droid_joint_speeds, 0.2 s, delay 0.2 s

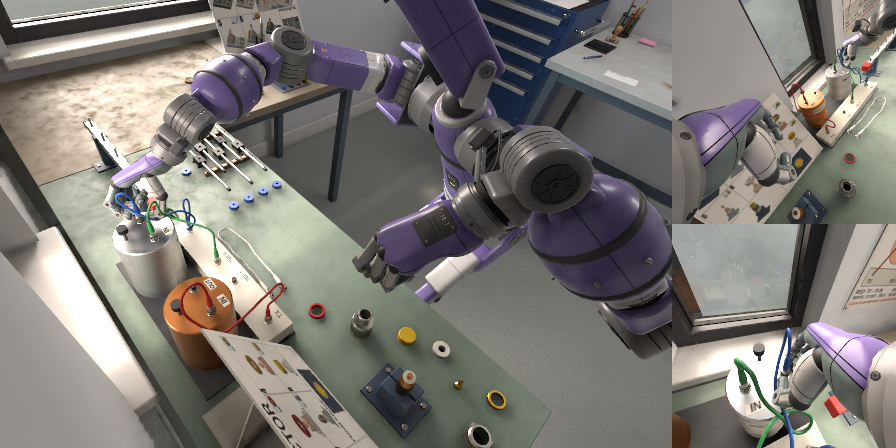R joints 139 22 -111 61 -98 46 -100, 769 -92 153, 17 40 -90, 92 -39 0, 12, tips 17 28 106, 18 65 107, 6 44 74, -10 40 66. L joints 139 74 -61 110 95 -92 34, 474 288 317, -2 -14 -99, -99 14 0, 13, tips 17 -27 106, 17 -67 107, 7 -44 74, -10 -40 66. Torso joints 280. Base. Camera 713 503 720, -38 -57 -73, -88 45 11

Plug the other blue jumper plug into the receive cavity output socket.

[0.00, -0.01, 0.00, -0.01, 0.01, 0.00, -0.01, 0.91, 0.004, 0.020, 0.001, 0.000, -0.014, 0.002, 0.000, 0.000, 0.000, 0.000, 0.000, 0.000, 0.00, 0.00, 0.00, 0.00, 0.00, 0.00, -0.01, 0.87, 0.000, 0.000, 0.000, 0.000, 0.000, 0.000, 0.000, 0.000, 0.000, 0.000, 0.000, 0.000, 0.000, 0.000, 0.000, 0.00]
